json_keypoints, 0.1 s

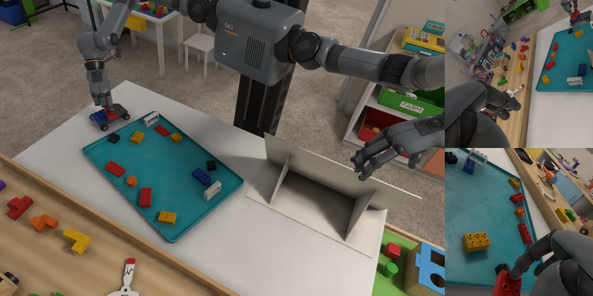R 511 -312 864, 0 2 -100, 59 80 2, 20, tips 15 22 123, 26 71 125, 6 45 63, -14 43 57. L 462 560 1161, 0 0 -100, -62 78 0, 96, tips 17 13 122, 29 -106 123, 6 -107 125, -18 -107 121. Base. Camera 1008 502 1607, -59 -36 -72, -59 80 8
{"right": {"points": [510.9, -314.1, 984.0, 499.6, -328.3, 863.7, 523.3, -296.2, 864.3], "thumb": [15.0, 21.7, 122.9], "index": [25.8, 71.4, 124.6], "middle": [5.6, 44.8, 63.0], "ring": [-13.6, 42.9, 57.0]}, "left": {"points": [462.1, 559.8, 1281.4, 425.3, 604.9, 1161.5, 497.7, 514.2, 1161.3], "thumb": [16.9, 12.7, 122.0], "index": [29.1, -106.0, 123.5], "middle": [5.6, -106.9, 124.6], "ring": [-18.0, -107.0, 121.0]}, "base": [0.0, 0.0, 0.000]}

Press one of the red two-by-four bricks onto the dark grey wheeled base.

{"right": {"points": [486.5, -334.4, 981.9, 479.5, -344.1, 861.8, 491.0, -321.6, 862.0], "thumb": [18.5, 37.4, 119.1], "index": [24.8, 55.5, 120.4], "middle": [5.6, 44.8, 62.9], "ring": [-13.5, 43.0, 56.9]}, "left": {"points": [462.0, 559.9, 1281.4, 425.2, 605.0, 1161.5, 497.6, 514.3, 1161.3]}}
